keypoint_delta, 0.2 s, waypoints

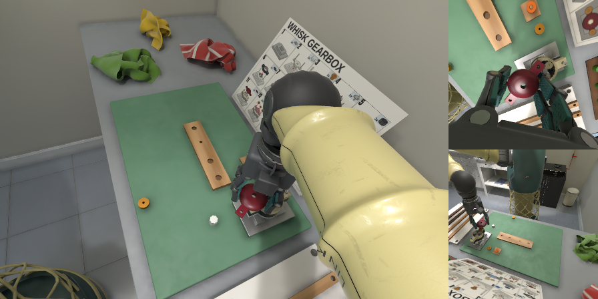R 112 406 201, 0 100 0, 95 0 -31, 56. Base. Camera 1361, 10 80 60, 99 -12 0

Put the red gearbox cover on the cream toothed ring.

R528499507520501513484501488 B500500500
